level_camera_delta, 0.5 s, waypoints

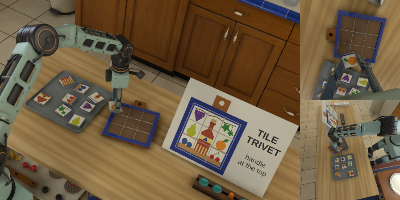R 25 1141 1131, 1 100 -1, 17 -1 -99, 51. Base. Camera 1223, 10 70 71, 99 -14 0

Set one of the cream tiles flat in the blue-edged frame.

R613512455500543499496 B500500500
